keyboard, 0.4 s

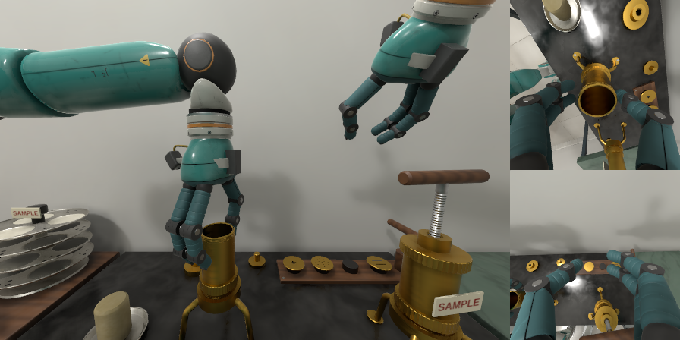R 192 -26 296, 0 72 69, 100 -1 2, 35, tips 0 -26 145, 12 25 147, -12 25 147. L -57 136 235, 1 100 1, 44 -2 90, 57, tips 0 38 146, 12 -37 146, -12 -37 147. Camera 292, 0 14 99, 100 0 0

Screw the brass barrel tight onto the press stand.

R> x1 L> a1 q36 l1 x11 thumb 0 -4 0 index 0 7 0 middle 0 7 0
